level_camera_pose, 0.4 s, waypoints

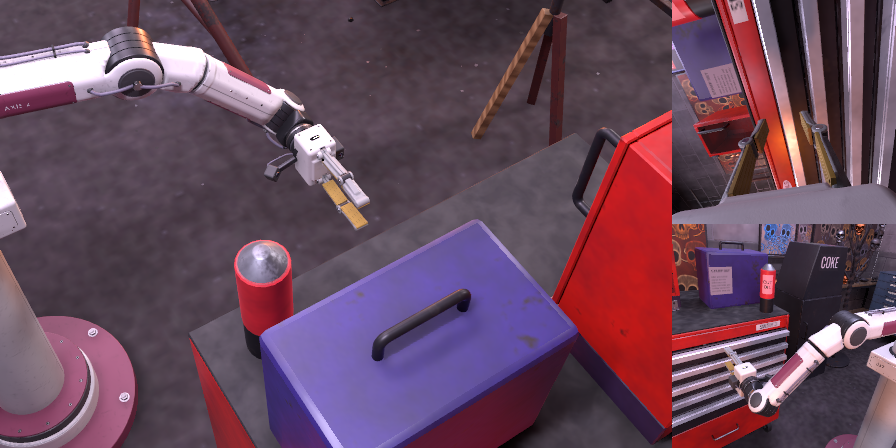R 61 1227 925, 53 0 -85, 0 100 0, 56. Camera 2061, 1 81 59, 100 -2 0
R515807481553500415500600500056

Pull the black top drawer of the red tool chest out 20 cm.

R524807468554500416500600500056
